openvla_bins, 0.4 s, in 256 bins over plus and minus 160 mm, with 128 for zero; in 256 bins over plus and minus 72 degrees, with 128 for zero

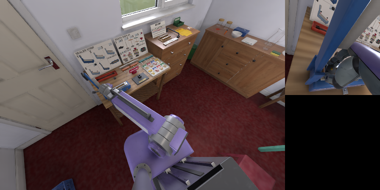R -333 -31 909, -13 52 84, -16 -85 50, 22, tips 16 28 122, 24 63 123, 6 67 123, -8 30 72, -18 31 65. Base. Camera 831, 0 -55 -84

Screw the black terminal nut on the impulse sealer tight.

128 127 128 128 134 138 65 127 124 129 129 132 128 128 130 128 129 128 128 127 128 127 128 128 128
